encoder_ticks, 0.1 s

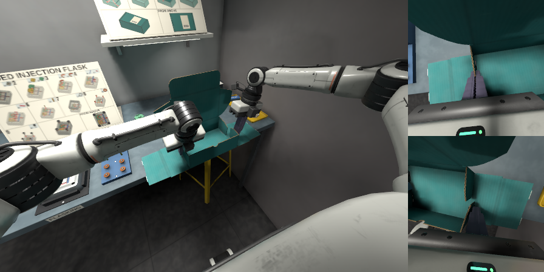R joints 102 56 -113 82 109 -75 15, 507 -335 824, -2 19 -98, 12 -98 -19, 0. L joints 81 -4 -89 79 58 -90 89, 512 -84 820, 40 4 -92, 11 -99 0, 3. Torso joints 279. Base. Head -22 44. Camera 143 -31 1253, 67 -27 -69, -38 -93 0
3207,2681,764,2983,3292,1193,2220,0,2975,2002,1039,2944,2708,1026,3062,3,279,0,0,2048,1794,2548

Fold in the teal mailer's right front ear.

3188,2638,783,2960,3311,1200,2237,0,2960,2003,1030,2929,2707,1043,3053,2,278,0,0,2048,1795,2547
